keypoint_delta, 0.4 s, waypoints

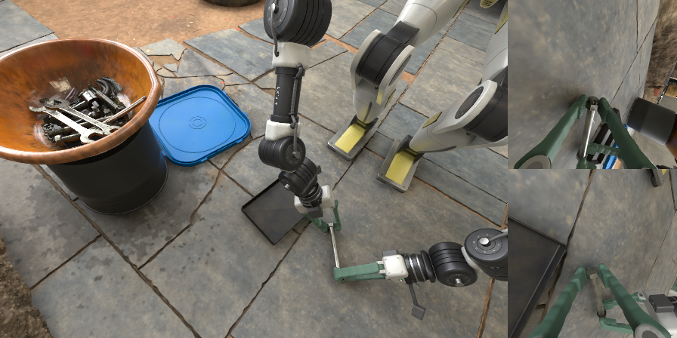R 291 717 281, 56 80 -20, 81 -58 -2, 24. L 299 716 139, -76 65 2, -65 -76 1, 23. Camera 747, 7 83 55, 100 -8 0

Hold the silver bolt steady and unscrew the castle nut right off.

R491518505507492497470522499 L517523500528535499501497500
